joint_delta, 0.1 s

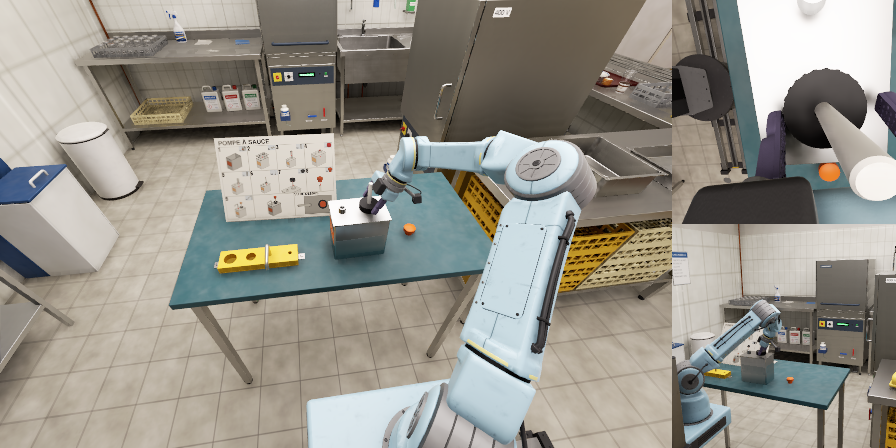R joints 42 54 56 87 -37 70 -105, 616 -21 1037, -4 45 -89, 100 10 0, 71. Torso joints 587. Base. Camera 22 174 1578, 71 -9 -70, -13 -99 0

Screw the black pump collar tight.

R496505498490495511487460 B500500500
